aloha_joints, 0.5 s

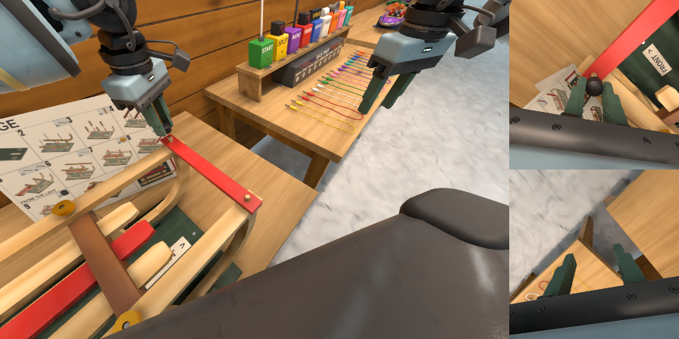R joints 157 71 -104 111 -71 106 42, 420 -384 312, 0 0 -100, 0 100 0, 54. L joints 134 15 -91 75 -77 97 -59, 561 60 269, 0 0 -100, -87 50 0, 23. Torso joints 379. Base. Head -20 52. Camera 195 -26 513, 58 -21 -79, -34 -94 0
[2.344, 0.267, -1.587, 1.316, -1.336, 1.688, -1.032, 0.21, 2.734, 1.237, -1.814, 1.940, -1.233, 1.847, 0.727, 0.49, 0.379, 0.000, 0.000, 0.000, -0.348, 0.908]

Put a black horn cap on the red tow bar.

[2.324, 0.278, -1.592, 1.332, -1.347, 1.668, -1.028, 0.00, 2.734, 1.236, -1.814, 1.940, -1.233, 1.847, 0.727, 0.49, 0.379, 0.000, 0.000, 0.000, -0.348, 0.908]
